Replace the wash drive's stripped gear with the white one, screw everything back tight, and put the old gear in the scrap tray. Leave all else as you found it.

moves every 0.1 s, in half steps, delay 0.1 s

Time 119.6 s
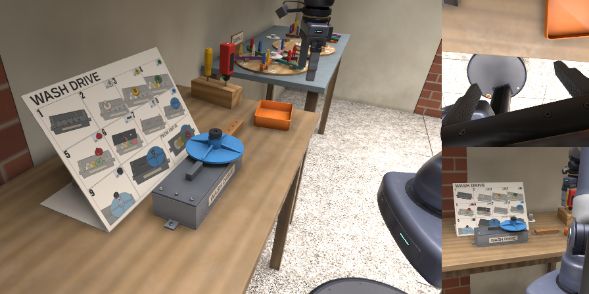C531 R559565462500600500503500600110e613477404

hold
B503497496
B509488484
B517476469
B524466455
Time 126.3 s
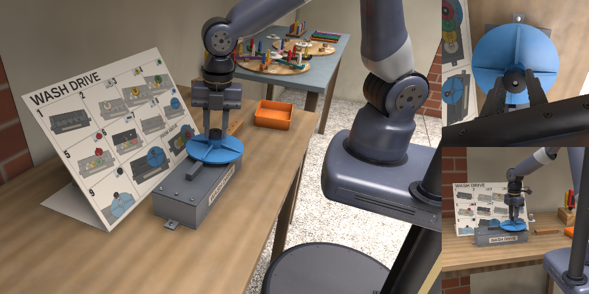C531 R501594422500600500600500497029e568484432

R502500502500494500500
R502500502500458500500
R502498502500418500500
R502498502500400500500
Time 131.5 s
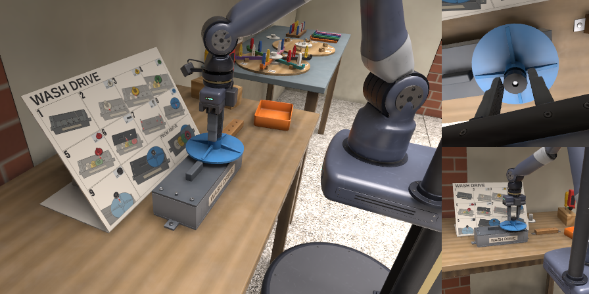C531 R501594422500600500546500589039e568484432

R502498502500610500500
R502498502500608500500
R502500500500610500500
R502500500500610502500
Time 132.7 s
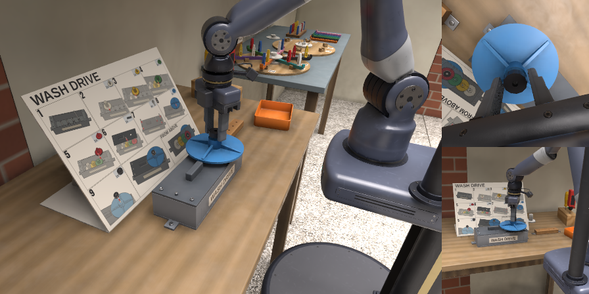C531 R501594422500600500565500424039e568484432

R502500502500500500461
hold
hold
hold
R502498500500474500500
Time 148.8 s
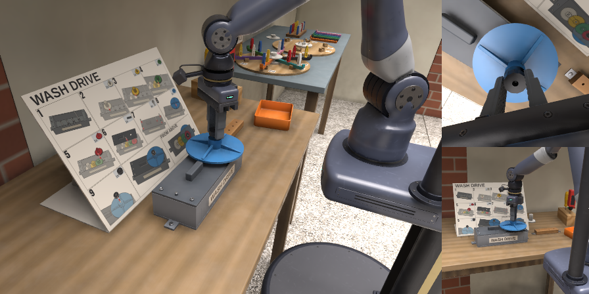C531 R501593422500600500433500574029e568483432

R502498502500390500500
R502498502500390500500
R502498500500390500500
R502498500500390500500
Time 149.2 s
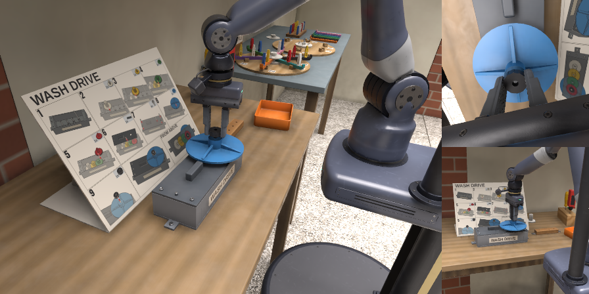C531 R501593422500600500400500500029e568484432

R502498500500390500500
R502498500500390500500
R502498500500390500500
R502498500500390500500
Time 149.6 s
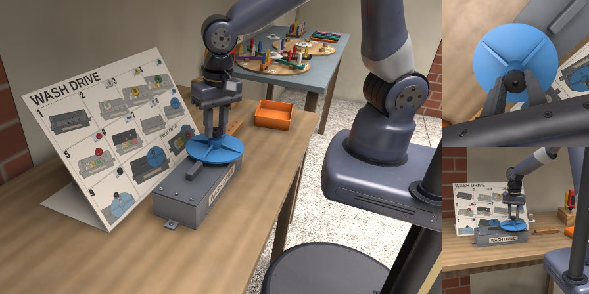C531 R501593422500600500433500426029e568483432

R502498500500396500500
R502498500500436500500
R502498502500478500500
hold
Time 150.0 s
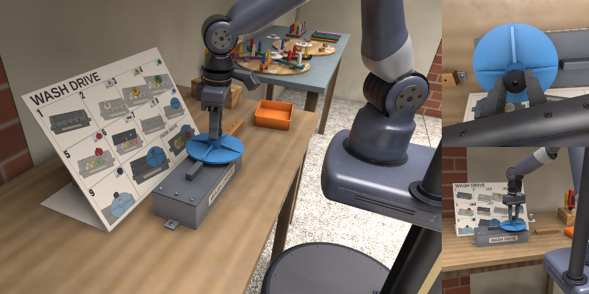C531 R501593422500600500486500401029e568483432

hold
R502498500500500500510
hold
hold
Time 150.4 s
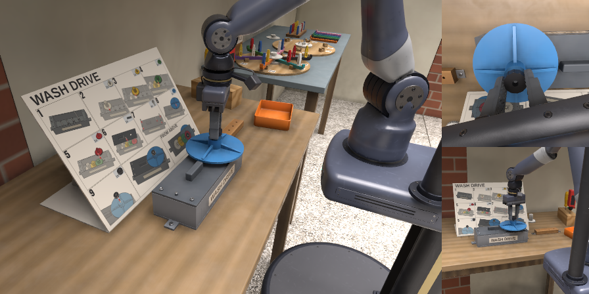C531 R501593422500600500487500401034e568483432

hold
R502500502500508500500
R502500502500548500500
R502500502500588500500
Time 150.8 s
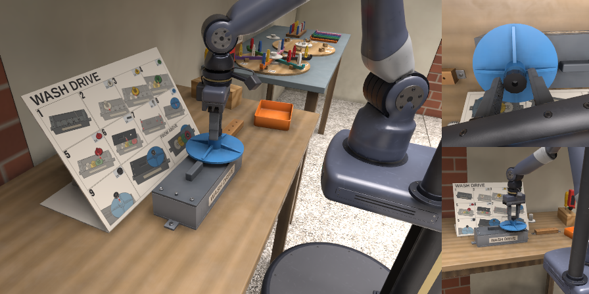C531 R501593422500600500480500402039e568483432

R502498502500606502500
R502498502500610502500
R502498500500610500500
R500500500500610500500
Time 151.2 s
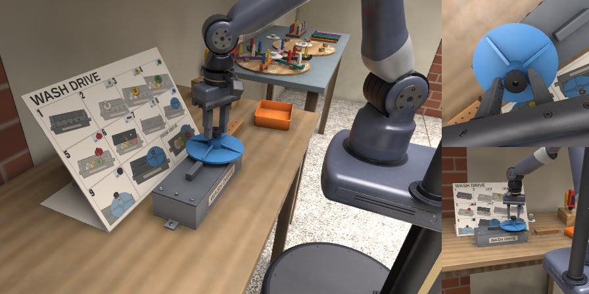C531 R502593422500600500416500446039e568483432

R500500500500610500500
R502498502500610500500
R502498502500612500500
R502498502500610502500
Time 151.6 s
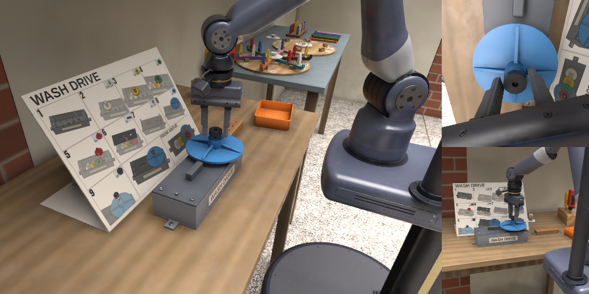C531 R501593422500600500404500527039e568484432

R502500500500608502500
R502498500500610500500
R502498502498610500500
R502500502498610500500
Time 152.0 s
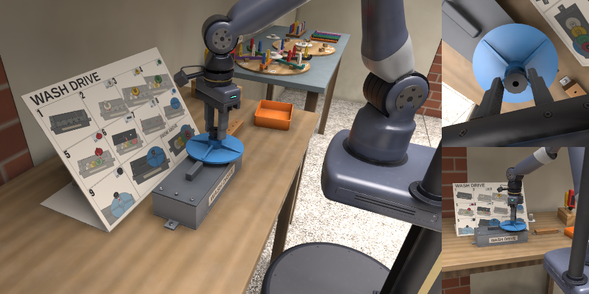C531 R501593422500600500456500590039e568483432

R502500502500610500500
R502498500500610500500
R502498500500610500500
R502498502500610500500
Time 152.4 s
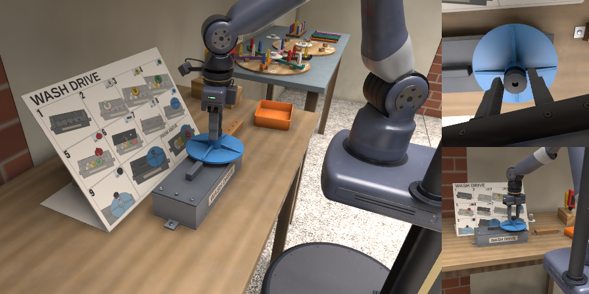C531 R501593422500600500527500596039e568483432

R502500502500610502500
R502500500500610502500
R502498500500610500500
R500498502500610500500
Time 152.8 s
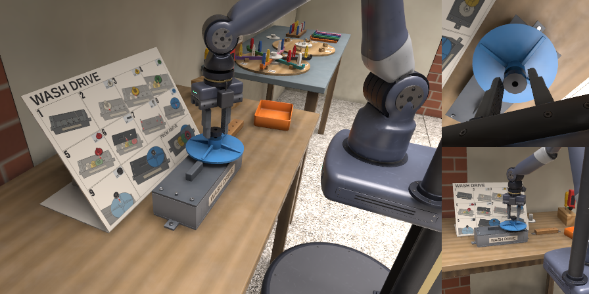C531 R501593422500600500590500544039e568483432

R500498502500610500500
R502498500500610500500
R502500500500610502500
R502500502500602502500
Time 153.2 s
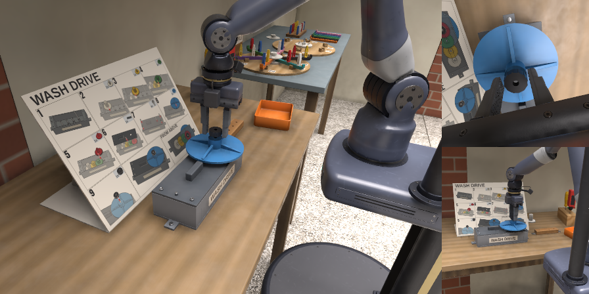C531 R501593422500600500593500463039e568484432

R502498502500564500500
hold
hold
hold
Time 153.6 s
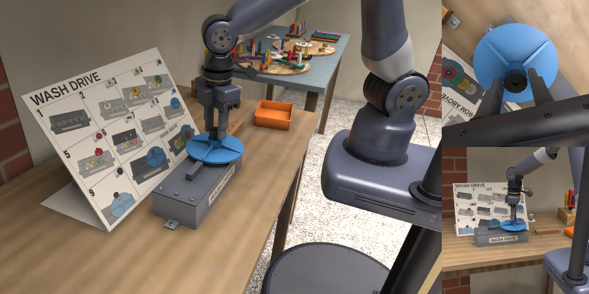C531 R501593422500600500565500424039e568483432

R502500500500500500461
hold
hold
R502498502
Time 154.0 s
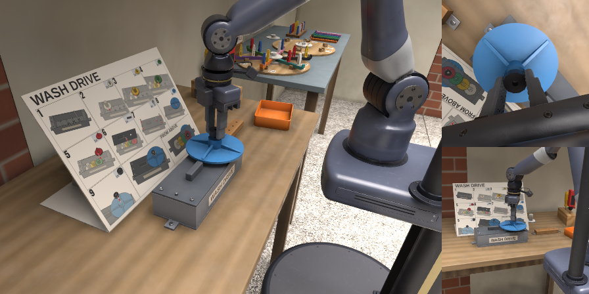C531 R501593422500600500564500424029e568484432

R502498502500476500500
R502498502500436500500
R502498502500408500500
R502498502500400500500
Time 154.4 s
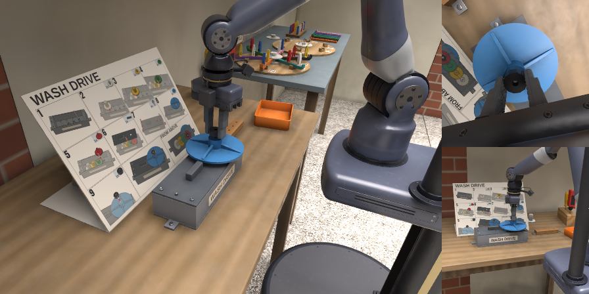C531 R501593422500600500585500448029e568484432

R502498502500398500500
R502498502500398500500
R502498502500398500500
R502498502500398500500
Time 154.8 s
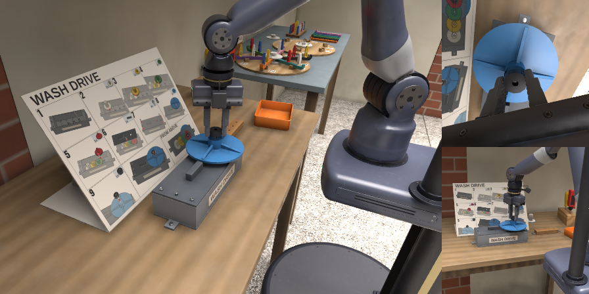C531 R501593422500600500595500532029e568483432

R502498502500400500500
R502498502500398500500
R500498502500398498500
R500498502500398498500
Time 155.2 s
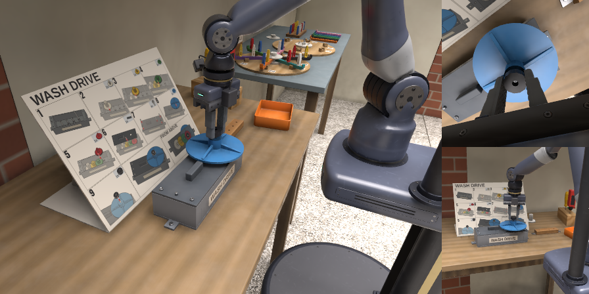C531 R502593422500600500546500589029e568483432

R500498502500398500500
R500498502500398500500
R500498502500396500500
R500498500500398500500
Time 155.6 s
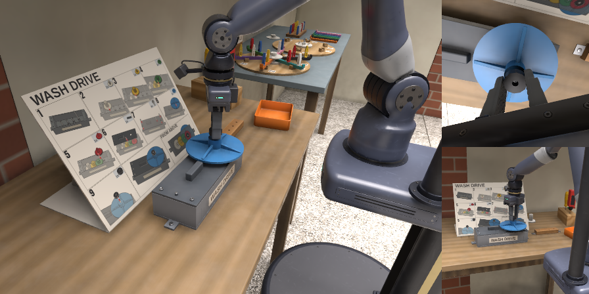C531 R502593422500600500471500596029e568483432

R500498500500398500500
R500498500500398500500
R500498500500396500500
R500498500500398500500
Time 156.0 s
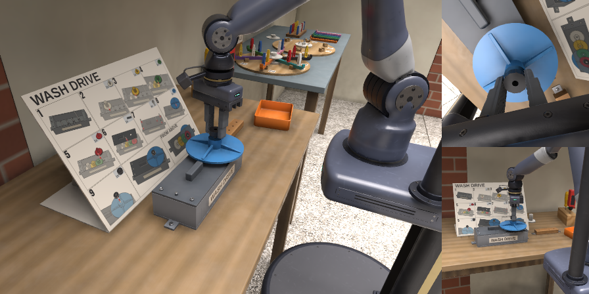C531 R501593422500600500412500547029e568483432

R500498500500398500500
R502496500500400500500
R502494500500398500500
R502494500500398500500
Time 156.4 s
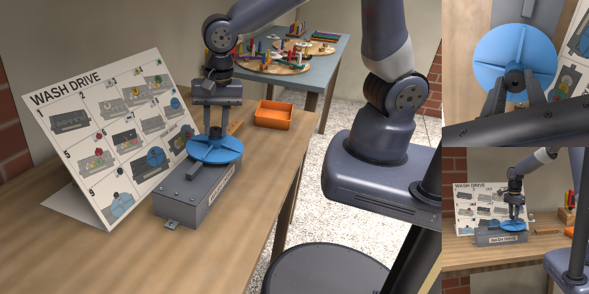C531 R501592422500600500404500472029e569483432

R502498500500422500500
R502498502500464500500
hold
hold
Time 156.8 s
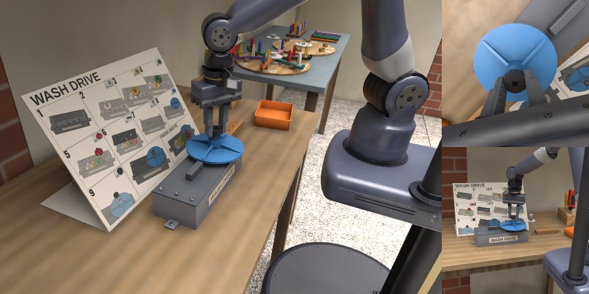C531 R501592422500600500420500440029e569483432

hold
R502488500
R502476500
R502462502
R502456502
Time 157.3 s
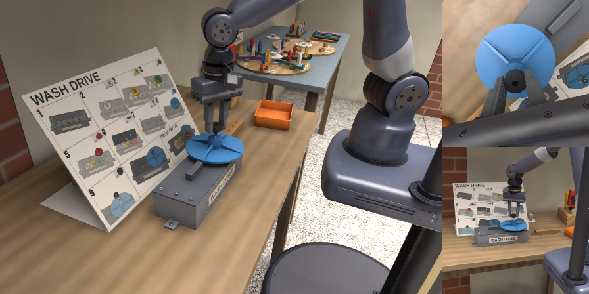C531 R501588422500600500420500441029e571482432

R508456504500510500500
R516462509500524500500
R525476517500542500500
R535496522500558500500
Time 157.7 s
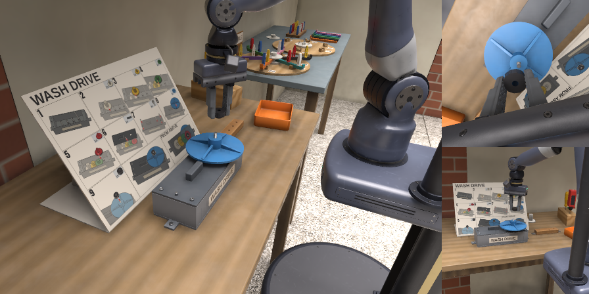C531 R504580424500600500410500456029e577479433

R539512524500566500500
R541522524500568500500
R541528524500570500500
R541532524500570500500
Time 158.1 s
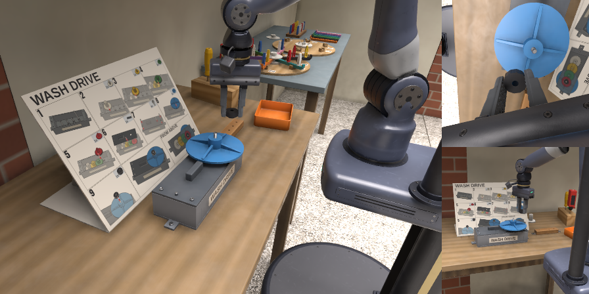C531 R513584429500600500400500507029e582478435

R539534526500568500500
R541538526500570500500
R541540524500570500500
R541542524502570500500
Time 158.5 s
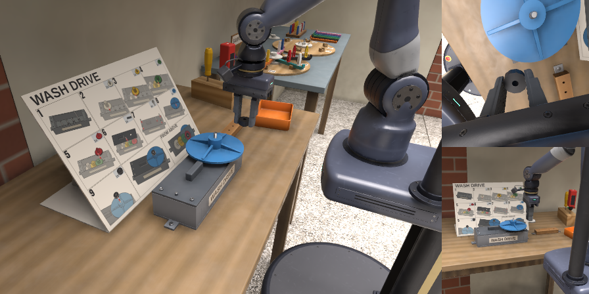C531 R521593434500600500417500556029e584477437

R541542526500570500500
R541540526500570500500
R541540524500570500500
R541540524500570500500
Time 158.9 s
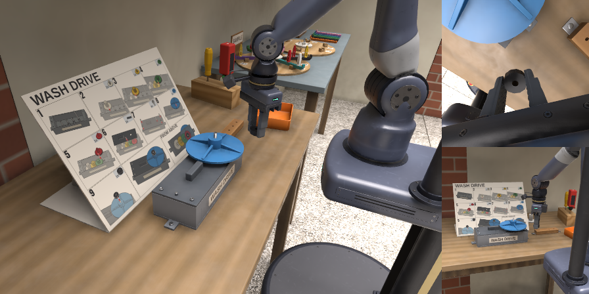C531 R530602440500600500458500591029e583477438

R541540524500570500500
R541540524500570500500
R541542524500570500500
R537540524500566500500
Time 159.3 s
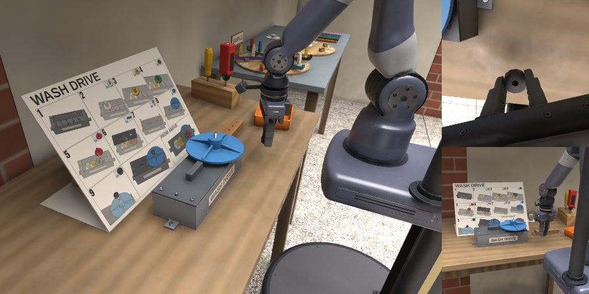C531 R539612445500600500510500599029e579479441

R531532520500554500500
R525522515500540500500
R514512509500524500500
hold
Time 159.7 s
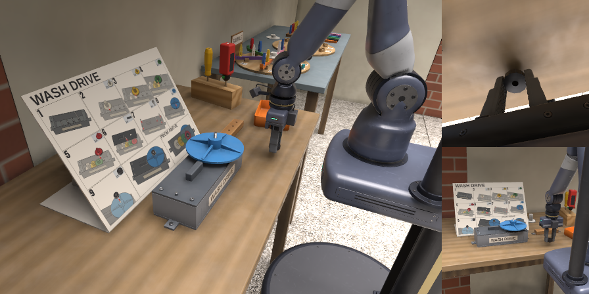C531 R544617448500600500541500591029e576480443

hold
hold
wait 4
R502510500
R504518498
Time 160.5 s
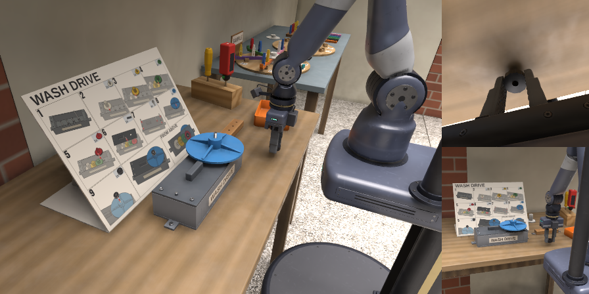C531 R544617448500600500541500591029e574481443

R502518498
R502514500
R500510502
R500508502
